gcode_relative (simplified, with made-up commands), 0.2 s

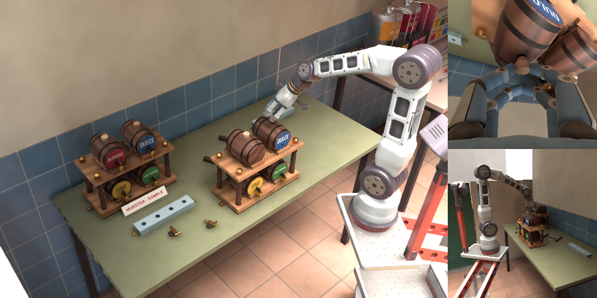R 653 -311 328, 48 -22 -85, 41 91 0, 17, tips 19 -16 145, 18 17 146, -18 5 141, -18 -5 141. Base. Camera 925 1134 1329, -5 -78 -63, -100 6 0

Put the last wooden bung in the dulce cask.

G91 G1 X-0.8 Y-0.4 Z-2.2 A0.0 B0.0 C0.0 S2.7
